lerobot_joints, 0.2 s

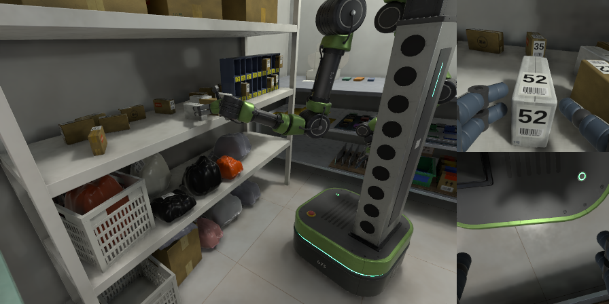R joints -5 -45 100 3 -95 4, 32 -218 446, 0 0 -100, 100 0 0, 126, tips 0 -75 146, 12 74 147, -12 74 147. L joints 63 3 109 81 -92 30, 486 557 870, 95 25 -20, 26 -97 0, 52, tips 0 36 145, 12 -34 146, -12 -34 146. Torso joints 448. Base. Camera -399 1067 1114, 74 -53 -41, -61 -79 -6
{"right_j1.pos": -5.1, "right_j2.pos": -44.5, "right_j3.pos": 99.5, "right_j4.pos": 3.3, "right_j5.pos": -94.9, "right_j6.pos": 4.2, "right_grip.pos": 100, "right_thumb_x.pos": 0.0, "right_thumb_y.pos": -74.8, "right_thumb_z.pos": 145.6, "right_index_x.pos": 11.5, "right_index_y.pos": 73.6, "right_index_z.pos": 146.7, "right_middle_x.pos": -11.5, "right_middle_y.pos": 73.6, "right_middle_z.pos": 146.7, "left_j1.pos": 63.1, "left_j2.pos": 3.4, "left_j3.pos": 109.5, "left_j4.pos": 81.2, "left_j5.pos": -92.4, "left_j6.pos": 30.3, "left_grip.pos": 42, "left_thumb_x.pos": 0.0, "left_thumb_y.pos": 35.8, "left_thumb_z.pos": 145.0, "left_index_x.pos": 11.5, "left_index_y.pos": -33.6, "left_index_z.pos": 146.3, "left_middle_x.pos": -11.5, "left_middle_y.pos": -33.9, "left_middle_z.pos": 146.1, "t1.pos": 447.7, "forward.pos": 0.0, "left.pos": 0.0, "turn_left.pos": 0.0}

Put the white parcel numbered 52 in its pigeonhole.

{"right_j1.pos": -5.1, "right_j2.pos": -44.5, "right_j3.pos": 99.5, "right_j4.pos": 3.3, "right_j5.pos": -94.9, "right_j6.pos": 4.2, "right_grip.pos": 100, "right_thumb_x.pos": 0.0, "right_thumb_y.pos": -74.8, "right_thumb_z.pos": 145.6, "right_index_x.pos": 11.5, "right_index_y.pos": 73.6, "right_index_z.pos": 146.8, "right_middle_x.pos": -11.5, "right_middle_y.pos": 73.6, "right_middle_z.pos": 146.8, "left_j1.pos": 63.1, "left_j2.pos": 3.5, "left_j3.pos": 109.4, "left_j4.pos": 81.2, "left_j5.pos": -92.5, "left_j6.pos": 30.3, "left_grip.pos": 41, "left_thumb_x.pos": 0.0, "left_thumb_y.pos": 33.7, "left_thumb_z.pos": 145.0, "left_index_x.pos": 11.5, "left_index_y.pos": -31.7, "left_index_z.pos": 146.3, "left_middle_x.pos": -11.5, "left_middle_y.pos": -32.0, "left_middle_z.pos": 146.1, "t1.pos": 447.7, "forward.pos": 0.0, "left.pos": 0.0, "turn_left.pos": 0.0}
